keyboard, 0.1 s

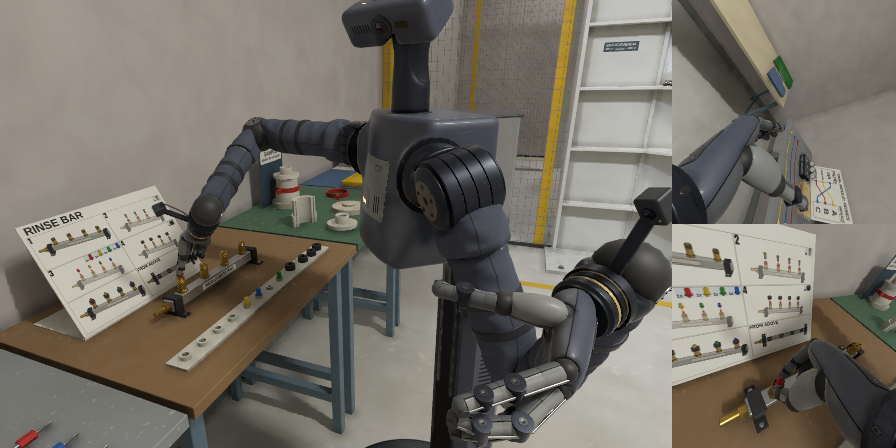R -421 466 1014, -34 93 -14, -33 2 94, 2, tips 15 34 124, 17 57 125, 7 45 62, -10 43 56, -22 42 51. L 93 212 303, -100 -5 5, 7 -33 94, 96, tips 15 12 123, 21 -106 124, 4 -106 125, -13 -107 122, -28 -104 102. Base. Camera 575, -1 33 94, 100 3 0

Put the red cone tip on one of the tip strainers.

R> f2 x2
